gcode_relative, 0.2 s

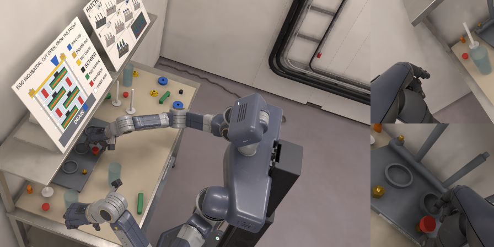R 635 -47 922, 6 -1 -100, 99 13 6, 28, tips 14 17 124, 16 76 125, 6 43 73, -10 40 62, -22 39 56. L 485 379 1122, 0 0 -100, -100 0 0, 72, tips 15 12 123, 15 -106 124, 7 -44 75, -10 -40 66, -21 -39 60. Base. Camera 184 898 2344, 6 -66 -75, -94 -28 17

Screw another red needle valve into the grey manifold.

T1 G91 G1 X0.5 Y0.3 Z4.3 A0.0 B0.0 C0.0 S28.1
T1 M100 (middle) 0.1 0.3 1.2
T2 G91 G1 X0.0 Y0.0 Z0.0 A0.0 B0.0 C0.0 S72.0
